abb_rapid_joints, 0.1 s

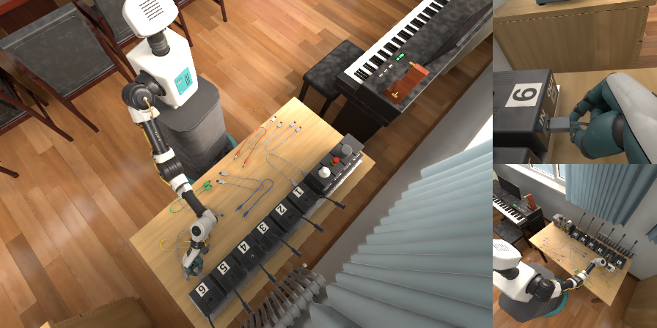R joints 33 22 53 -33 -61 132, 570 -581 48, 63 -28 -72, -40 -92 1, 0, tips 9 45 121, 15 62 126, 7 45 63, -10 42 56, -22 42 51. Torso joints 325. Base. Camera 687 -385 1199, -21 28 -94, 80 59 0
MoveAbsJ [32.5,22.5,52.6,-33.2,-61.0,131.9], vmax, fine, tool0;
g_MoveTo 0.0;
Set_thumb [9.0,45.1,120.5];
Set_index [15.2,61.9,125.7];
Set_middle [6.9,44.7,62.7];
Set_ring [-10.4,42.1,56.3];
Set_little [-22.0,41.7,51.1];
Set_torso [325.2];
Set_base [0.0,0.0,0.0];

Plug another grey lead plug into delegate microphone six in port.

MoveAbsJ [33.0,22.7,52.1,-33.0,-60.0,131.9], vmax, fine, tool0;
g_MoveTo 0.2;
Set_thumb [11.0,46.1,120.5];
Set_index [16.2,56.9,124.7];
Set_middle [6.9,44.8,62.6];
Set_ring [-10.4,43.2,56.3];
Set_little [-21.6,41.8,51.2];
Set_base [0.2,-0.1,0.1];
